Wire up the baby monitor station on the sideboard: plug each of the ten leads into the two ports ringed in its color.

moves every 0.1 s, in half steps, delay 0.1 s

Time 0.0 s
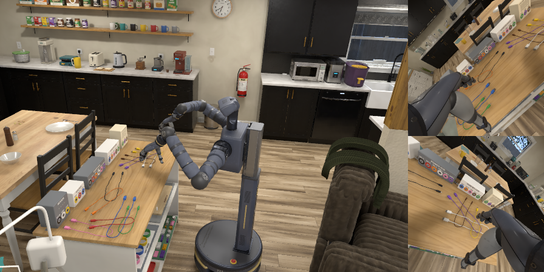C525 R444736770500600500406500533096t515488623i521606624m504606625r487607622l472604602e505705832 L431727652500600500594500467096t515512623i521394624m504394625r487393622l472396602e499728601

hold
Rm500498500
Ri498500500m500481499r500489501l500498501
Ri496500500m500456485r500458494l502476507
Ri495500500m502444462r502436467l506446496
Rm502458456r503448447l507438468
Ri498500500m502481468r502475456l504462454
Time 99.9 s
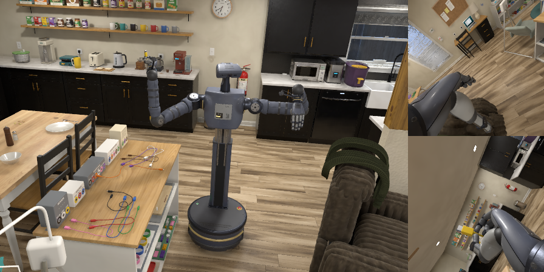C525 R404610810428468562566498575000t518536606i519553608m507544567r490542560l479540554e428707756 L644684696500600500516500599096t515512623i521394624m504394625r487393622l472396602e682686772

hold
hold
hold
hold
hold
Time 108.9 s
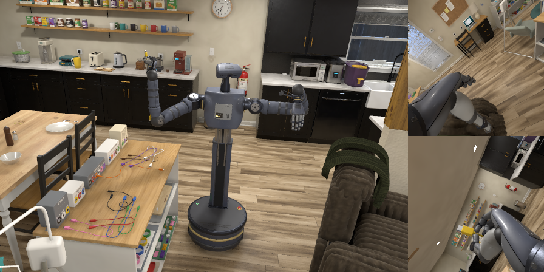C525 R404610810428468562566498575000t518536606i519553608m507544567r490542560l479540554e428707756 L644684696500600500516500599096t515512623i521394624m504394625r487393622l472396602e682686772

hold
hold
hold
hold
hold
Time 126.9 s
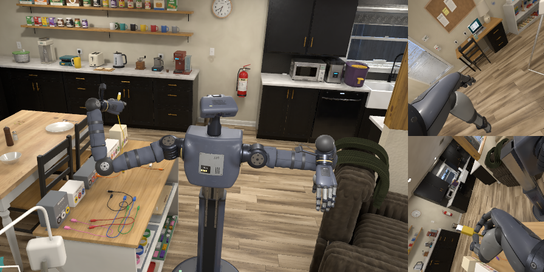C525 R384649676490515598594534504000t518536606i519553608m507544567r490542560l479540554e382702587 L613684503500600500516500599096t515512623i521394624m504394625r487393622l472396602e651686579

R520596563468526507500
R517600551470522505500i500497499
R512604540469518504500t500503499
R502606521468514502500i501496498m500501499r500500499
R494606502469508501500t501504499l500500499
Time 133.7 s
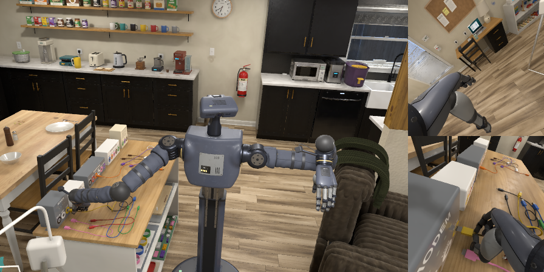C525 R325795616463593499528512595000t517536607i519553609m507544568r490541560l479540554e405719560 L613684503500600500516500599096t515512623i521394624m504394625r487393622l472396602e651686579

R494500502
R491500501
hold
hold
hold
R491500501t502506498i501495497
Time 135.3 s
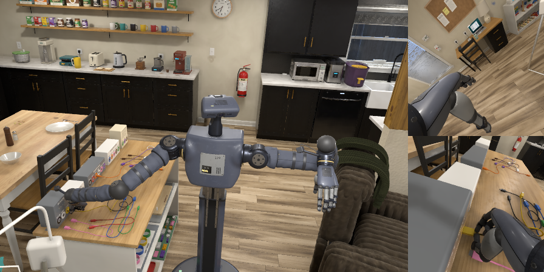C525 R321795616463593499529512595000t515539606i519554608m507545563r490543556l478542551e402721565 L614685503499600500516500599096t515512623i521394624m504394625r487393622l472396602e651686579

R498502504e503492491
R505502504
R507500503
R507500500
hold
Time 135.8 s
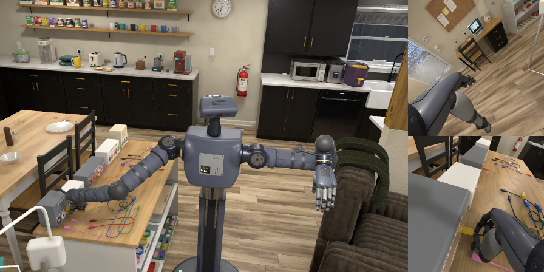C525 R321795617462593499528512595000t516537607i519552608m507545563r490543556l478542551e403720563 L612684503500600500516500599096t515512623i521394624m504394625r487393622l472396602e651686579

Rt502511494
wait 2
R502500499t502507496i501496496m500500502r500499502l501499501
R499498496t501499499i499504499m499500504r500496504l501498505
R499498496t501494500i499510500m499498508r500498508l500499505
Rt501493500i499510500m500499509r500499507l500499504
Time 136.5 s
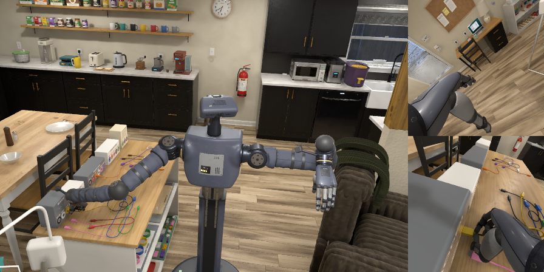C525 R321795616463593499528512595000t517537606i519555607m506544566r490540559l478540554e403720563 L613684503500600500516500599096t515512623i521394624m504394625r487393622l472396602e651686579

R503496501i499508500
R508490502i499503500m500500502r500500502l500500502
R514478500m500500501r500500501
R521468496i500499500r500500501l501500502
R534460494500504500500
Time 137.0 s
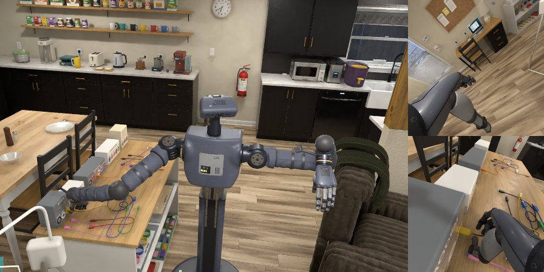C525 R323792616463593499528512595008t518531606i518564608m506543573r490540565l478540558e404718561 L612684503500600500516500599096t515512623i521394624m504394625r487393622l472396602e651686579

R546458494500510500500e524464460
R558464497502522499500l500499501
R562472502504534499500
R563484509506546498500
R564494513505556497500
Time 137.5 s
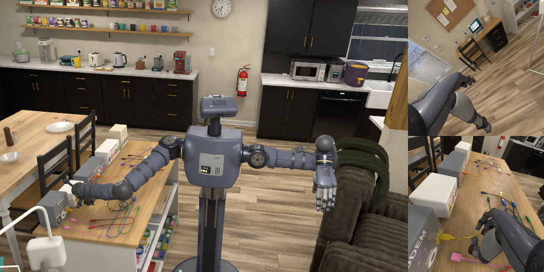C525 R337782616463593508546511588008t518530606i518563607m507543574r490540566l478539560e410712552 L613685503500600500516500599096t515512623i521394624m504394625r487393622l472396602e651686579

R562498514505562497500e496502505
R560498515506562498500e487498509
R558498515505560497500
R555498514504558495500
R552500514502556496500
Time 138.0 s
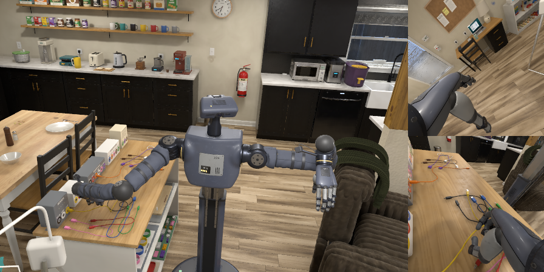C525 R354781621476592530585506552008t518530606i518563607m507543574r490540566l478539560e410713552 L613685503500600500516500599096t515512623i521394624m504394625r487393622l472396602e651686579

R550500515502554496500e474492519
R549498516502552496500e473490520
R548498514502550496500e476494521
R545500514502546496500e477494520
R538500511502540496500
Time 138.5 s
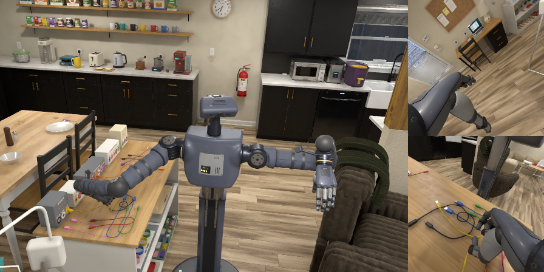C525 R368781625496592539600502506008t518530606i518563607m507543574r490540566l478539560e404711557 L613684503500600500516500599096t515512623i521394624m504394625r487393622l472396602e651686579

R528500506501528497500
R518498505501518497500
hold
hold
R500500500500502500500
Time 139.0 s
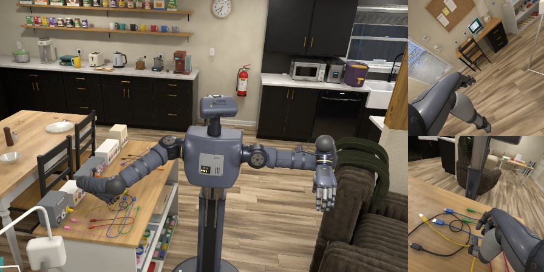C525 R374781626505592540599500487008t518530606i518563607m507543574r490540566l478539560e401710560 L613684503500600500516500599096t515512623i521394624m504394625r487393622l472396602e651686579

hold
R499500503500500500500
hold
R500500500 B492500500
B477500500
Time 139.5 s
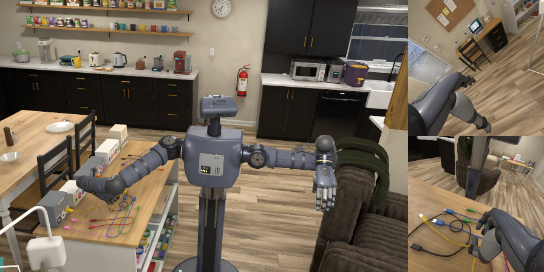C525 R374781626505591540599500487008t518530606i518563607m507543574r490540566l478539560e401711560 L613685503500600500516500599096t515512623i521394624m504394625r487393622l472396602e651686579

B460500500
B450500500
B446500500
B449500500
B458500500
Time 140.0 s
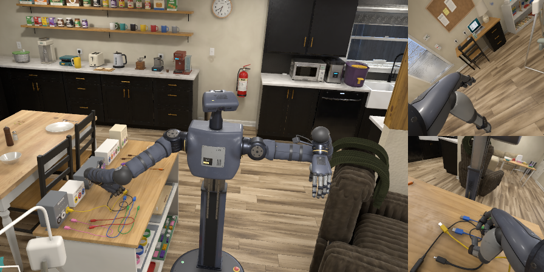C525 R378781650505592540599500487008t518530606i518563607m507543574r490540566l478539560e404711580 L617684527500600500516500599096t515512623i521394624m504394625r487393622l472396602e654686599

B472500500
hold
hold
hold
hold
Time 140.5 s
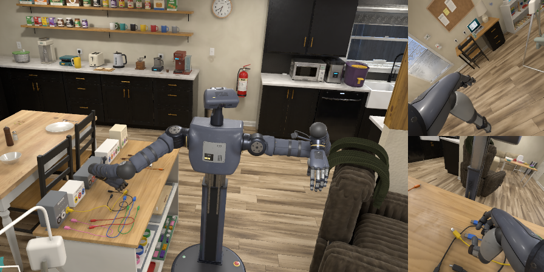C525 R379781659505592540599500487008t518530606i518563607m507543574r490540566l478539560e406711593 L618684535500600500516500599096t515512623i521394624m504394625r487393622l472396602e656686611

hold
hold
hold
hold
R499502498
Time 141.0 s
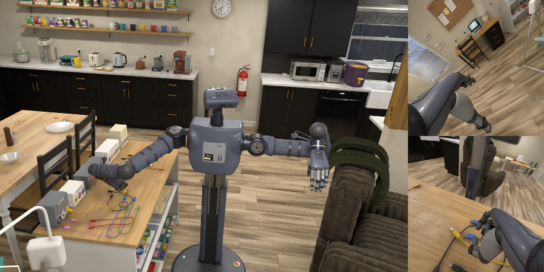C525 R379781659505592540599500487008t518530606i518563607m507543574r490540566l478539560e406711593 L618684536500600500516500599096t515512623i521394624m504394625r487393622l472396602e656686611

R502514506
R503528515
R504542524
R505550526499502498500
R504544524
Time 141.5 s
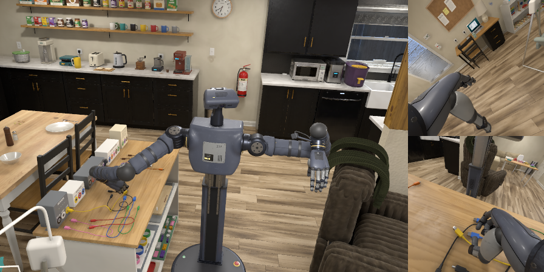C525 R380788662506591540599500486008t518530606i518563607m507543574r490540566l478539560e405714595 L618684535500600500516500599096t515512623i521394624m504394625r487393622l472396602e656686611

R502532518
R501518509
R502508503
hold
hold
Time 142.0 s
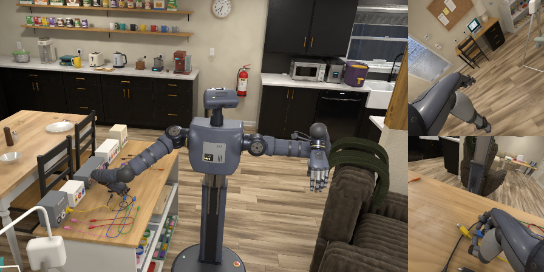C525 R380794665507592540599499486008t518530606i518563607m507543574r490540566l478539560e404719600 L618684535500600500516500599096t515512623i521394624m504394625r487393622l472396602e656686611

hold
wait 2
R503500505499500510500t500502500e503492491
R508502509500500519500t500503499i500497499r500500499l501500499
R514504514502500528500t500503500i500497500r500500501l501500500
R515506519502500535500t500501499i500498499r500500499
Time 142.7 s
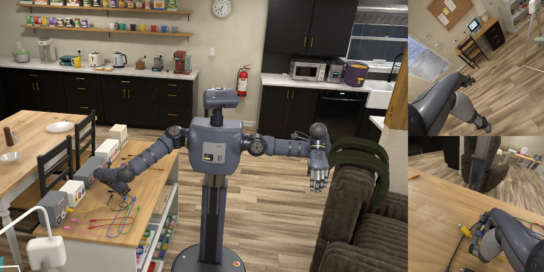C525 R381795666498592540599508486005t518532606i518562607m507543574r490540566l479539559e405718598 L618684535500600500516500599096t515512623i521394624m504394625r487393622l472396602e656686611

R516506521504500538500t501505498i501496498m500500498r500500498l500501498e520482468
R515504519503500537500t500501500i500500501m500500501r500501500l500501500e517484472
R513504516501500531500t500501500i500497500m500501500r500500499l500500499e515488478
R509502513503500522500t500500502i500499502m500500502r500500501l500500501
R504502507502500513500t500501499i500498499m499500500
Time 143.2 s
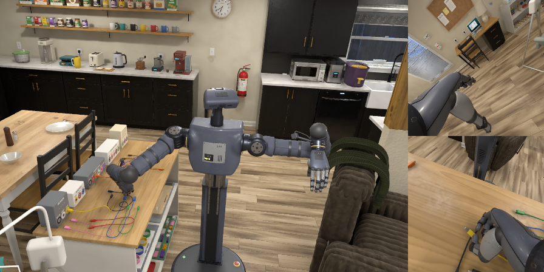C525 R384796672470586541591539486001t518535606i518559607m507543574r490540565l479539559e410715591 L618684535500600500516500599096t515512623i521394624m504394625r487393622l472396602e656686611

R502504503t500500501i500500501m500500501r500500501l500500501
R503516501
R500528500
R492522503
R487508506499500498500
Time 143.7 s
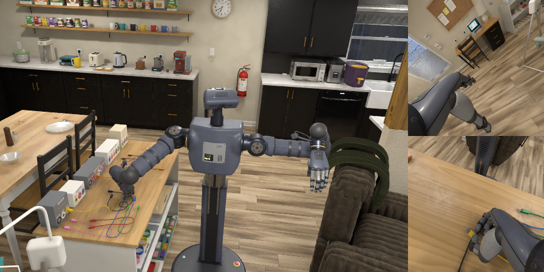C525 R384799672467585542590542486001t518535606i518559608m507543574r490540566l478539559e411716590 L618685535500600500516500599096t515512623i521394624m504394625r487393622l472396602e656686611

R486502507498500494500t499500500
R484500508498500487500
R484500508497500478500
R484500508495500470500
R486500507494500466500t500501500
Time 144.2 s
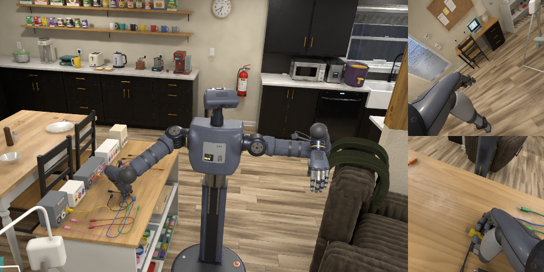C525 R381799674477589540594531486001t517535606i519558608m507543574r490540566l478539559e407718595 L618685535500600500516500599096t515512623i521394624m504394625r487393622l472396602e656686611

R487502509493500464500
R485502510495500463500e475526557
R484502508495500463500t500501500e482536560
R487502506495500467500e491540556
R492500506495500474500e496534545
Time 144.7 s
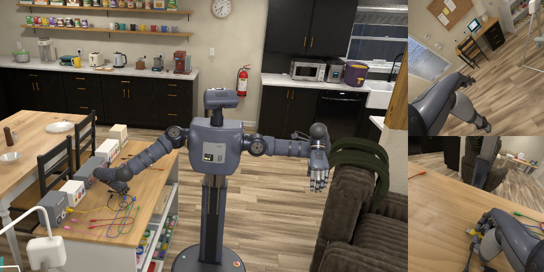C525 R378800676507593536599498485000t517536606i519558608m507543574r490540566l478539559e400724609 L618685535500600500516500599096t515512623i521394624m504394625r487393622l472396602e656686611

R497494502e500516522
R499484498498500501500t500495500i499505500
R501478487500500507500
R501476476501500509500
R501476466504500509500
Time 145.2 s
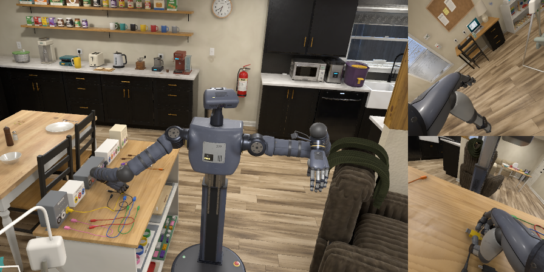C525 R378796674512593534599493485006t517532606i518562608m507543575r490540566l478539559e400727612 L618684535500600500516500599096t515512623i521394624m504394625r487393622l472396602e656686611

R500480460503500508500
R500486464502500506500
R501488476501500504500
R501494487499500503500
R499498496
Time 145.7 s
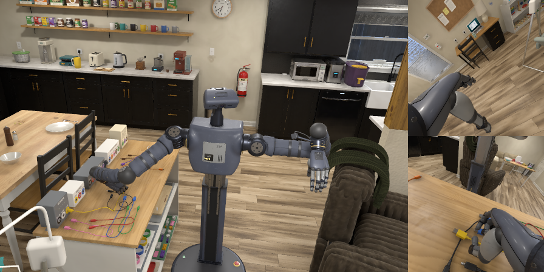C525 R378792666506593536599499485008t517531606i518563608m507543575r490540566l478539559e404723602 L618685535500600500516500599096t515512623i521394624m504394625r487393622l472396602e656686611

hold
hold
R500500500
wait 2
R500510500506498501500
R499522503510496501500
R501532504511494498500
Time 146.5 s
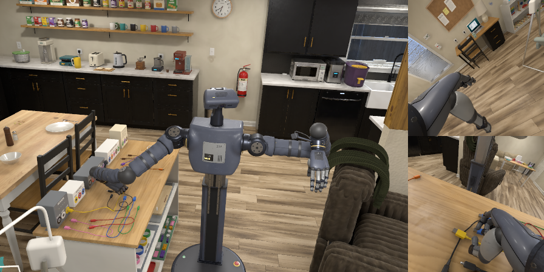C525 R377793666506593537599500485008t517531606i518563608m507543575r490540566l478539559e405723602 L618684535500600500516500599096t515512623i521394624m504394625r487393622l472396602e656686611

R499538510511496498500
R501534512
R501526512
R501520509500500500500e495504511
R502516506
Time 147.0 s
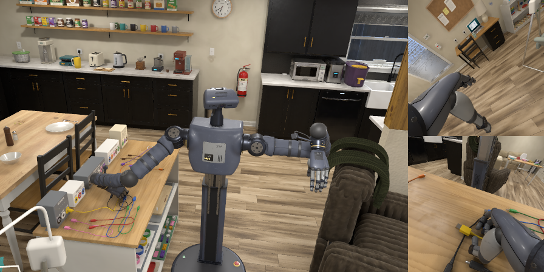C525 R378801668506590543599500488008t517531606i518563608m507543575r490540566l478539559e407730605 L618684535500600500516500599096t515512623i521394624m504394625r487393622l472396602e656686611

R501514504
R499516506
R499516506
Rt500504500i500496500
R499516503504498502500t500505500i501495500
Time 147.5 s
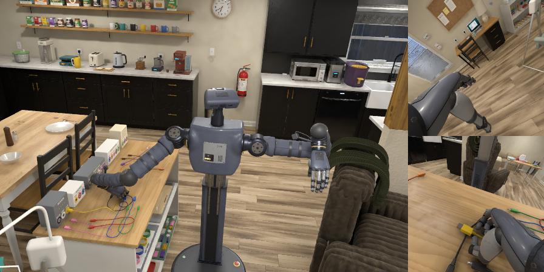C525 R378802669507591542599498488008t517531606i518563608m507543575r490540565l478539559e405729606 L619685535500600500516500599096t515512623i521394624m504394625r487393622l472396602e656686611

Ri501495500
Ri501495500
Rt500501500i500495500
Rt500501500i500495500
Rt500502500i500495500
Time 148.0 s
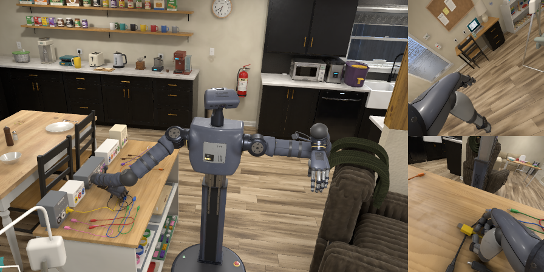C525 R378802669507591542599498488000t517536606i519556608m507543575r490540565l478539559e405729607 L618685535500600500516500599096t515512623i521394624m504394625r487393622l472396602e656686611

Rt500503500
Rt500503500
R498508504t500501498i500498498m499500499
R499502503t501502497i501496497m500500497r500501498l501500498
R499492503r500500497
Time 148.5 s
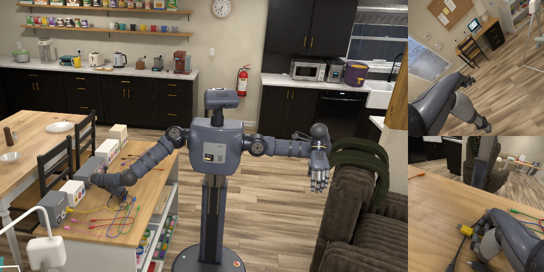C525 R378802669507591541599498488000t517537607i519553609m507543574r490540565l478539559e405729606 L618685535500600500516500599096t515512623i521394624m504394625r487393622l472396602e656686611

R499480503t501504498m500500497r500500497l501500497
R501472502t500504499m500500497r500500497
R502470499i500497499m500500497l500500498
R500474500t500503499m500500497r500501498l500501498
R498478501
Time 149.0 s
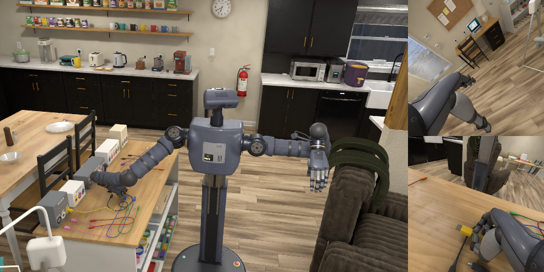C525 R378797670505590543599500488000t517537606i519552608m507544570r490540561l479539556e406728604 L618684535500600500516500599096t515512623i521394624m504394625r487393622l472396602e656686611

R500488500
R500496500
hold
hold
hold
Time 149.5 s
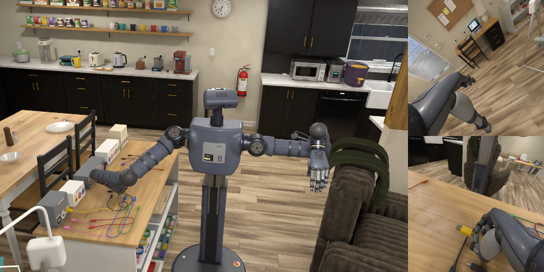C525 R378794670505590543599500488000t517537607i519552609m507544568r490541560l479540555e406727602 L618684535500600500516500599096t515512623i521394624m504394625r487393622l472396602e656686611

hold
hold
hold
R501500509498496501500
R503502519497492499500
R505506530494486499500
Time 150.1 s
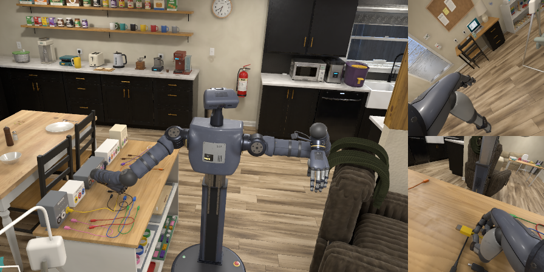C525 R378794671504590543600500490000t517537607i519552609m507544568r490541560l479540555e406727602 L618684535500600500516500599096t515512623i521394624m504394625r487393622l472396602e656686611

R506510539493480500500e500506507
R505512544491478501500
R505510544493478500500
R506512539493480500500
R505514530494484499500
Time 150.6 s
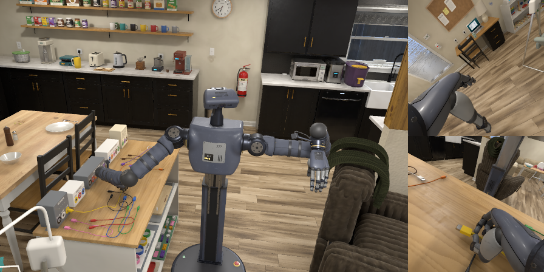C525 R379797681497593537600499508000t517537607i519552609m507544568r490541560l479540555e406729605 L618684535500600500516500599096t515512623i521394624m504394625r487393622l472396602e656686611

R502518518
R500520507
R500518500
R500512500t500502499
R500506500498498501500t500501500i500499500
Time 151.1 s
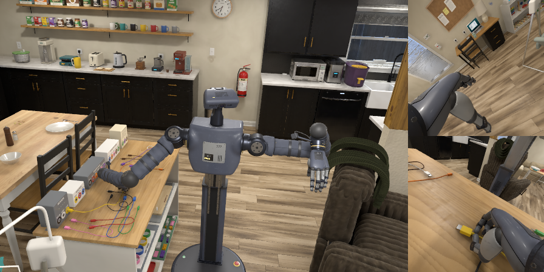C525 R379801684496594535599499513000t517537607i519552609m507544568r490541560l479540555e407732607 L618684535500600500516500599096t515512623i521394624m504394625r487393622l472396602e656686611

R500502500t500499500i500501500
R502500499500500500500t500498500i500503500
Rt500496500i499504500
Rt500492500i499511500m500500502r500500502l500500502
Rt500495500m500499503l500499503
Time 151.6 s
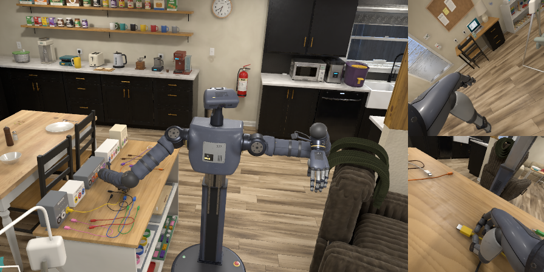C525 R379802684496594535599499514001t517534607i519555609m507544568r490541560l479540555e407732607 L618684535500600500516500599096t515512623i521394624m504394625r487393622l472396602e656686611

Rt500498500i499506499m500499504l500498503
Rm500500504r500500502l500499503
Rm500501503
Rr500500502
R500494500m500500501r500500502
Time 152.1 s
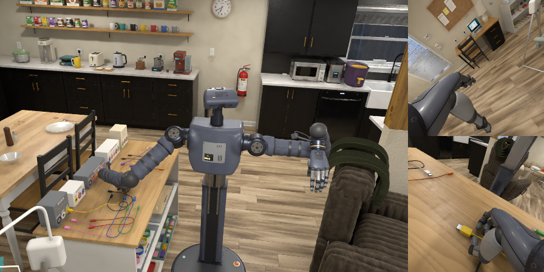C525 R379802684496594535599499514008t517530607i518563608m507543573r490541564l478539559e407732607 L618684535500600500516500599096t515512623i521394624m504394625r487393622l472396602e656686611

R499486498
R498476494
R499470491500498500500r500500501
R498474489
R499482491503498501500e500488486
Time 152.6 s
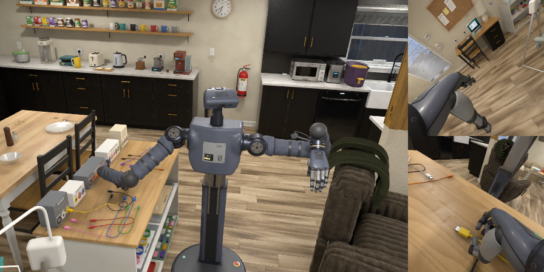C525 R379797683495594535599500515008t517530607i518563608m507543574r490541566l478539559e407731605 L618684535500600500516500599096t515512623i521394624m504394625r487393622l472396602e656686611

R500490493
hold
hold
hold
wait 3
R498508504500504500500
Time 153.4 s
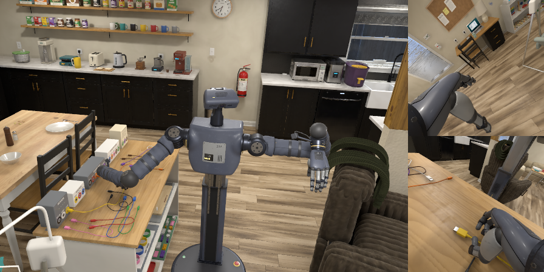C525 R379795682495593536599500515008t517530607i518563608m507543574r490541566l478539559e408729603 L618684535500600500516500599096t515512623i521394624m504394625r487393622l472396602e656686611

R498520508500508500500
R498530511497510499500
R498534511497510499500
R498528511500508500500
R498522508500504500500
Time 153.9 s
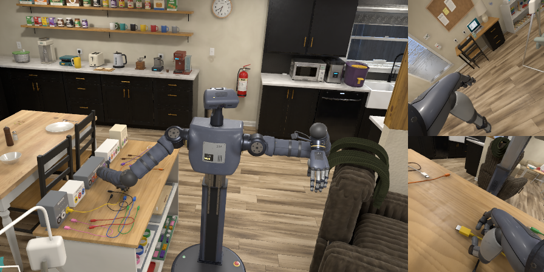C525 R379800684497594535600499509008t517530607i518563608m507543574r490541566l478539559e405731608 L618684535500600500516500599096t515512623i521394624m504394625r487393622l472396602e656686611

R501516504
R501510504
R501506502
hold
hold
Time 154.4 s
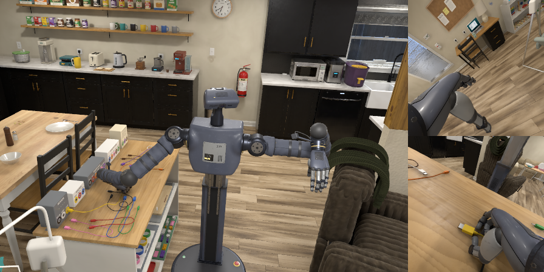C525 R378804685498593535600500507008t517531606i518563608m507543574r490541566l478539559e405733611 L618685535500600500516500599096t515512623i521394624m504394625r487393622l472396602e656686611

R500506500t500504500i500496500
Rt500505500i500495500
R500504500
Ri501495500
Ri501495500
hold
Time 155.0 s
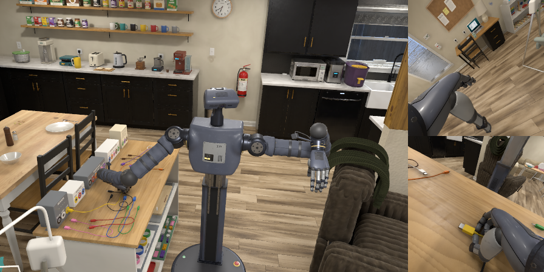C525 R378804685498594535600500507000t518535606i518558608m507543574r490541566l478539559e405733611 L618685535500600500516500599096t515512623i521394624m504394625r487393622l472396602e656686611

Rt500502501i500496500
Rt500499500i499500500
Rt500501499i500498499m500500499r500500498l501500499
Rt500502499i500497499m500500497r500500497l501500497
hold
R500496500m500500497r500500497
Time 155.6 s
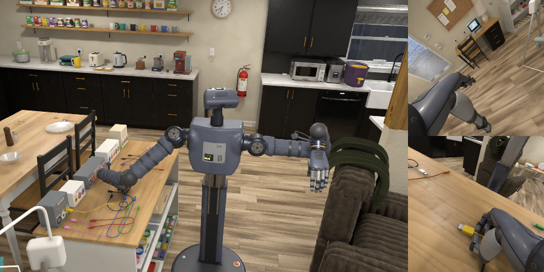C525 R378804685498594535600499507000t518536605i519554607m507543573r490541564l479539558e405733611 L618685535500600500516500599096t515512623i521394624m504394625r487393622l472396602e656686611

R500490500t500503499m500500497r499500497l500500498
R500482500m500500497
R499476498r500501498l500501498
R500472500m500501499r500501499
R500470500l500501500
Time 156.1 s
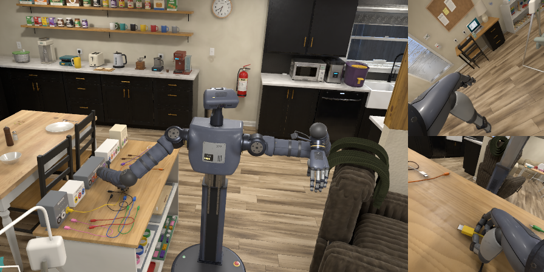C525 R378800685498594535600499507000t518536606i519554608m507543568r490541561l479539555e405731610 L618684535500600500516500599096t515512623i521394624m504394625r487393622l472396602e656686611

R500474500
R502480499
R500488500e497490495
hold
hold
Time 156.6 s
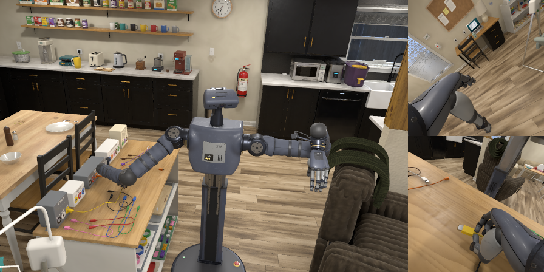C525 R378794685498594535600499507000t517536606i519554608m507544568r490541560l478540555e404729608 L618684535500600500516500599096t515512623i521394624m504394625r487393622l472396602e656686611

R501500502
hold
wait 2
R498494497
R496488493500498500500
R491482487500494500500
